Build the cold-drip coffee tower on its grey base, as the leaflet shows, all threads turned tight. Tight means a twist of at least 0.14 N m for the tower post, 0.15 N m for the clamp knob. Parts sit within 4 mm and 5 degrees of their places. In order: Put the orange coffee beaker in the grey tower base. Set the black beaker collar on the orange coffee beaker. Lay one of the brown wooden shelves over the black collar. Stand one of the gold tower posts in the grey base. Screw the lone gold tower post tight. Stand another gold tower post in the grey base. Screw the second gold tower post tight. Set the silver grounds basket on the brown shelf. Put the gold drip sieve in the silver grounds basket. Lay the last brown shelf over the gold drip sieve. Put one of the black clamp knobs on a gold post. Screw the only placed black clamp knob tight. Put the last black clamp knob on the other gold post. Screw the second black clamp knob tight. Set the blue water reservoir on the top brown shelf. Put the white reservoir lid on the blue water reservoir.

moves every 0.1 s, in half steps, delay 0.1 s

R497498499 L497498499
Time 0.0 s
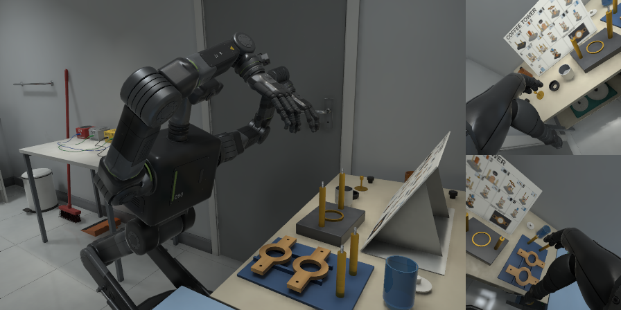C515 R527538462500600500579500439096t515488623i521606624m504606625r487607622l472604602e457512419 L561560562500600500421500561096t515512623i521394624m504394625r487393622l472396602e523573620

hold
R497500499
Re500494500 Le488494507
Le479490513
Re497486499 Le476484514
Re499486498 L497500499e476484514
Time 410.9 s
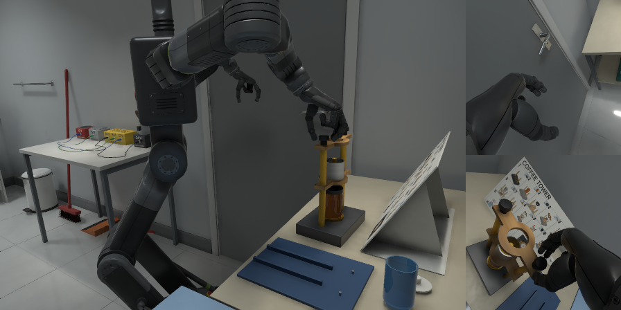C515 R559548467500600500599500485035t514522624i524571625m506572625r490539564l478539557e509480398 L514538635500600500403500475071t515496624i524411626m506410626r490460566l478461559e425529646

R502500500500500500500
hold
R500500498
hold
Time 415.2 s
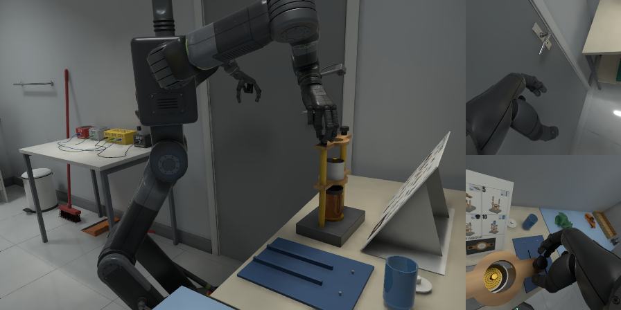C515 R559548468500600499517499401040t514518625i524572625m506573625r490541563l478539558e530475424 L515538635500600500403500475071t515496624i524411626m506410626r490460566l478461559e425529646

Rt503506500
Rr500499501
R502492498
R500480498
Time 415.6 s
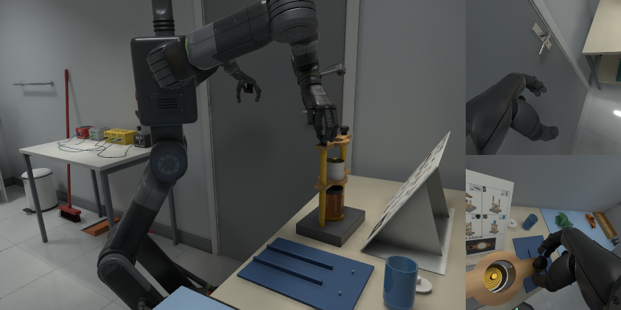C515 R559548468500600500517500401038t515520625i524573625m506573625r490540566l478539560e530475424 L515538635500600500403500475071t515496624i524411626m506410626r490460566l478461559e425529646

R500470498
R500466498e489472498
R500474498e492474503
R500486498
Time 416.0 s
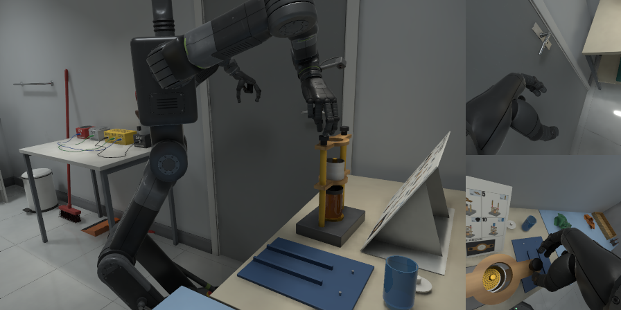C515 R559542467500600500517500401038t515520625i524573625m506573625r490540566l478539560e529472424 L515538635500600500403500475071t515496624i524411626m506410626r490460566l478461559e425529646

hold
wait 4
R502498498
hold
hold
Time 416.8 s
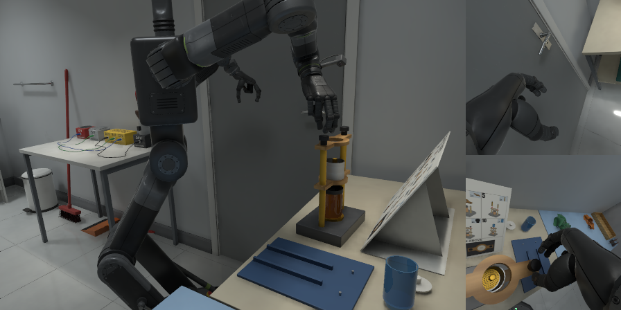C515 R559541467500600500517500401038t515520625i524573625m506573625r490540566l478539560e528470424 L515538635500600500403500475071t515496624i524411626m506410626r490460566l478461559e425529646

hold
R501484494t500497500i500503500m500503500
R504468487t500492500i500509500m500508500e485474494
R515462467t500487500i500513500m500513500e473464484
R529474442t500485500i500515500m500515500e469476471
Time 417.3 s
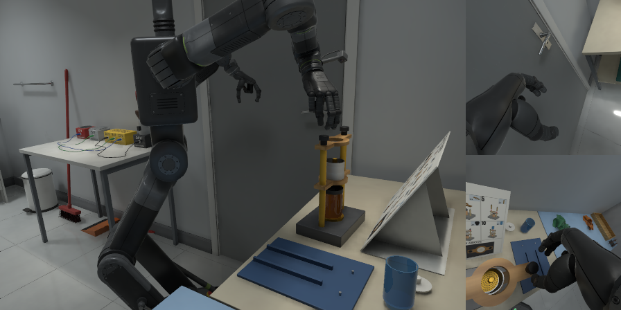C515 R560538466500600500517500402049t515515625i524579625m506579625r490540566l478539560e527468423 L515538635500600500403500475071t515496624i524411626m506410626r490460566l478461559e425529646

R542500420m500510500
R548526409
R547548403500502500500
R545556405
